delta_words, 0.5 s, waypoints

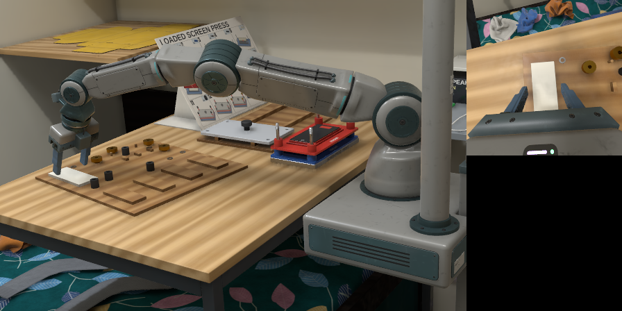R -441 576 1681, -29 91 29, 69 -1 72, 68. Base. Camera 1461, -2 33 94, 100 7 0

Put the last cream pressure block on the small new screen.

R left 1 down 22 tipaway 0 B500500500
